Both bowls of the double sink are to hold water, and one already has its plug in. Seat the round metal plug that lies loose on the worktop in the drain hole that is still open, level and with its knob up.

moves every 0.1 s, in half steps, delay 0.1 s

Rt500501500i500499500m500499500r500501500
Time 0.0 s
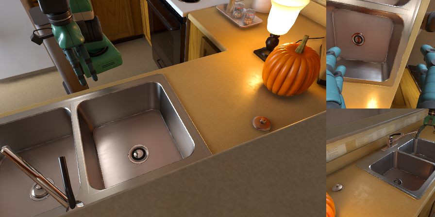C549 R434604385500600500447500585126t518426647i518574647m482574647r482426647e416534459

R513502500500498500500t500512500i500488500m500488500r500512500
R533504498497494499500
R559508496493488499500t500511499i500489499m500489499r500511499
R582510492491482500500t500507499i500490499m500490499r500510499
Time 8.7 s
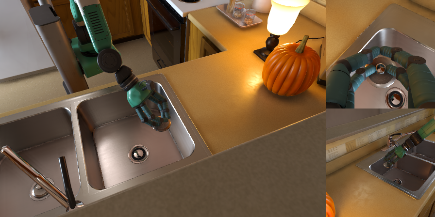C549 R495643361563568463449500414000t518493646i518506645m482516646r482483646e434548434

R423586496
R436596496
R451604497
R462610498
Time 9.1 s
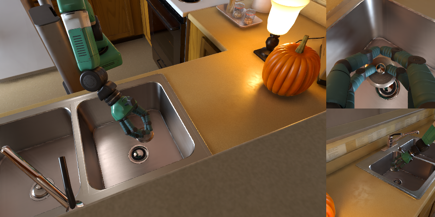C549 R480661360563568463449501414000t518493646i518506645m482516646r482483646e429553425

R470610500
R478604501
R482588501
R486568499
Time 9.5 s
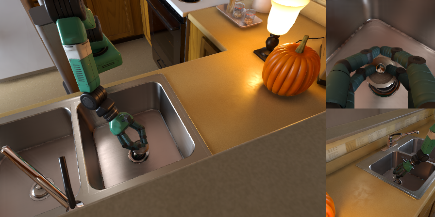C549 R474682360563569463449500414000t518493646i518506645m482516646r482483646e429567411

R491542500
hold
R500504500
hold
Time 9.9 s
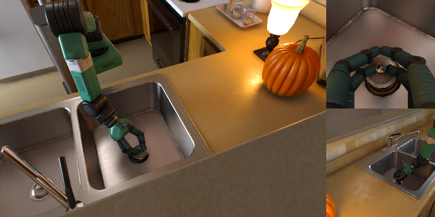C549 R473690360563569463449500414000t518493646i518506645m482516646r482483646e429575405

hold
hold
R496502502
R494504501
R492508502
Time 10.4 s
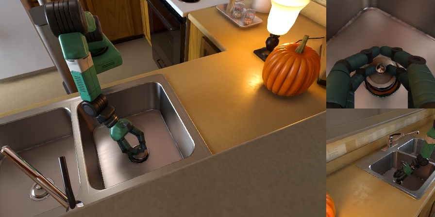C549 R473690360563569463449500414000t518493646i518506645m482516646r482483646e428575405

R494508501
R495508503
R496508502
R496510502
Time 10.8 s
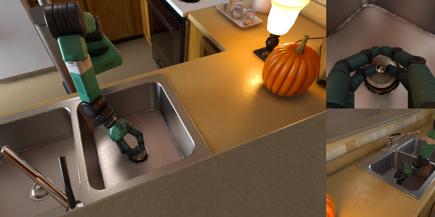C549 R471692360563569463449500414000t518493646i518506645m482516646r482483646e428576404

R498512501
R500512500
R500512500
R500510500
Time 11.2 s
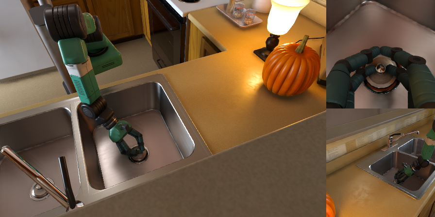C549 R471694361563569463449500414000t518493646i518506645m482516646r482483646e428578403

R500510500
R500512500
R500514500m500496499
R500516500
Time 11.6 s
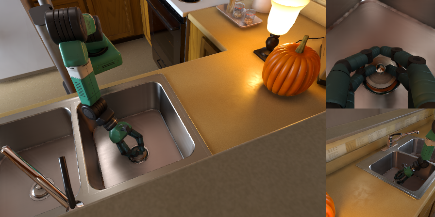C549 R471695361563568463449500414000t518493646i518506645m482516646r482483646e428579402

R500520500
R500524500
R501528502
R501532502
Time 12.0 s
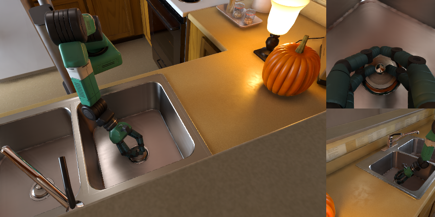C549 R471696360563568462449500414000t518493646i518506645m482516645r482482646e428580402

R501536502
R501502497501500502500
R500502500
hold
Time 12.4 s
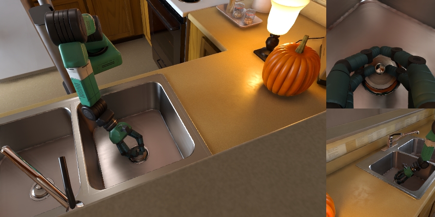C549 R471696360563568463449500414000t518493646i518506645m482515645r482482646e428580402

hold
hold
hold
R501500502501500502500
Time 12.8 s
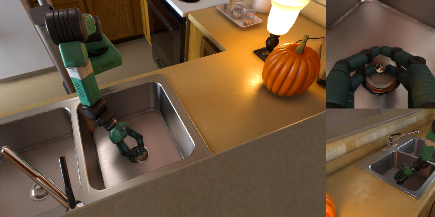C549 R471695360563568462449500414000t518493646i518506645m482516646r482483646e428579402

R501496502
R501494502
hold
hold
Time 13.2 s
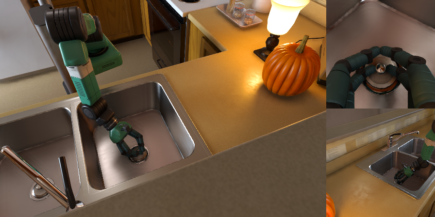C549 R471695361562569463449500414000t518493646i518506645m482516646r482483646e428579402

hold
R500506500
R500510500t500499500i500501500m500497499r500503499
R500510500t500491501i500509501m500503500r500498500
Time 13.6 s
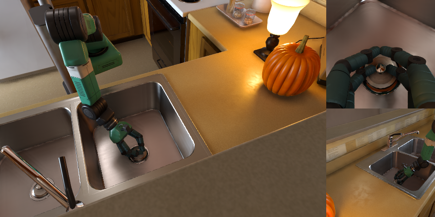C549 R471695361562569463449500414000t518493646i518506645m482516646r482483646e428579402

Rt500484501i500516501m500508500r500493500
Rt500484501i500517501m500509501r500492501
Rm500510501r500490501
Rm500510502r500490502
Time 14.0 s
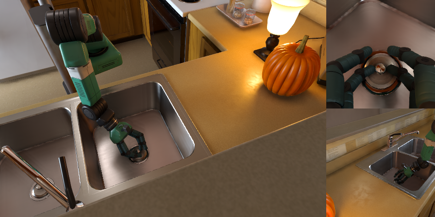C549 R471696360563568463449500414028t518477647i518521647m482519645r482481645e428579402

R498502501m500510502r500490502
R498488501m500509502r500490502
R498468501t500495500i500505500m500514501r500486501
R500446500t500487500i500513500m500515500r500485500
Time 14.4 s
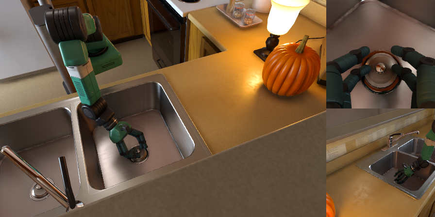C549 R471694361562569463449500414034t518475647i518525647m482528647r482472647e428579402

R498432501m500509500r500491500
R494416506
R489402506r500500499
R484394509m500499500
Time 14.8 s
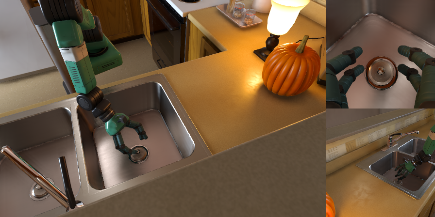C549 R470679361562569463448500414058t518463647i518537647m482539647r482461647e426568409

R482396509
R482408509
R487422509
R492442506
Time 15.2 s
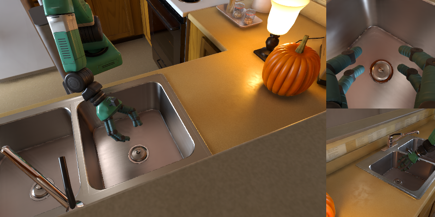C549 R467659363562569463448500414059t518462647i518538647m482538647r482462646e421553423

R496460505
R498480501
R500492500
R500500500
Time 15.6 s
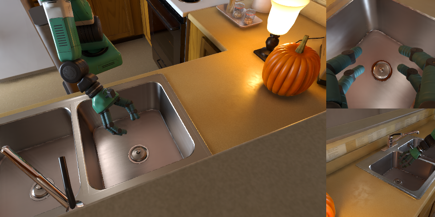C549 R466652364562569463448500414060t518462647i518538647m482538647r482462646e419547430

hold
hold
hold
hold
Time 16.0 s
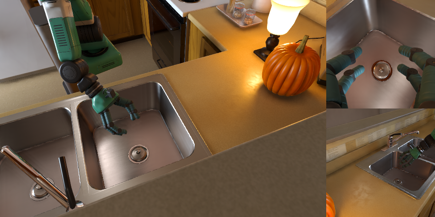C549 R466652364562569463449500414060t518462647i518538647m482538647r482462646e419547430

hold
hold
hold
hold
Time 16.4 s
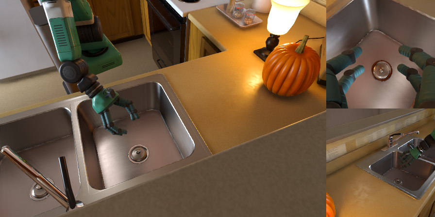C549 R466652364562569463449500414060t518462647i518538647m482538647r482462646e419547430

done
